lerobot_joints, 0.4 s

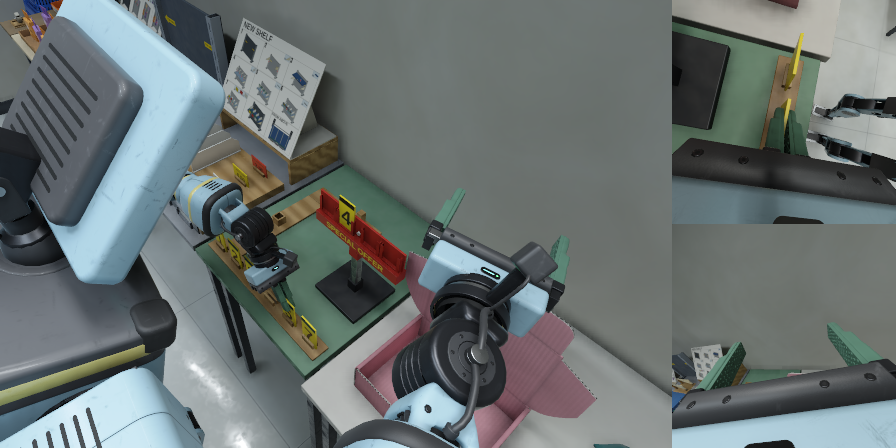R joints 23 118 12 121 55 -7 -104, 513 -305 610, 89 44 -7, 43 -89 -13, 110. L joints 70 41 -78 112 -113 58 -17, 404 65 79, 6 -51 -86, -99 -12 0, 3. Torso joints 471. Base. Camera 157 -479 974, 40 56 -73, 82 -57 1
{"right_j1.pos": 22.8, "right_j2.pos": 118.4, "right_j3.pos": 11.8, "right_j4.pos": 121.4, "right_j5.pos": 54.7, "right_j6.pos": -7.1, "right_j7.pos": -104.2, "right_grip.pos": 100, "left_j1.pos": 69.8, "left_j2.pos": 40.6, "left_j3.pos": -78.3, "left_j4.pos": 111.6, "left_j5.pos": -112.9, "left_j6.pos": 57.7, "left_j7.pos": -17.4, "left_grip.pos": 3, "t1.pos": 470.8, "forward.pos": 0.0, "left.pos": 0.0, "turn_left.pos": 0.0}

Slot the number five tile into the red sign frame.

{"right_j1.pos": 22.8, "right_j2.pos": 118.4, "right_j3.pos": 11.8, "right_j4.pos": 121.4, "right_j5.pos": 54.7, "right_j6.pos": -7.1, "right_j7.pos": -104.2, "right_grip.pos": 100, "left_j1.pos": 72.6, "left_j2.pos": 41.4, "left_j3.pos": -76.3, "left_j4.pos": 115.0, "left_j5.pos": -110.5, "left_j6.pos": 61.3, "left_j7.pos": -15.1, "left_grip.pos": 0, "t1.pos": 470.8, "forward.pos": 0.0, "left.pos": 0.0, "turn_left.pos": 0.0}
